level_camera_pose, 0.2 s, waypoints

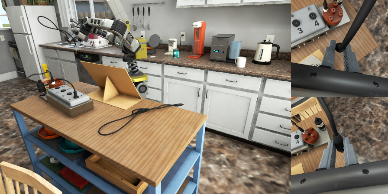R -639 192 1629, -62 62 -48, -61 1 79, 17. L -508 227 1388, -56 83 -9, -16 0 99, 17. Base. Camera 1471, -1 41 91, 100 3 0
R340548657438562452439501579017 L373557597444583491484500599017 B500500500

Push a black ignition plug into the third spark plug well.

R339550651438560449436501577000 L372559591445583490482500598000
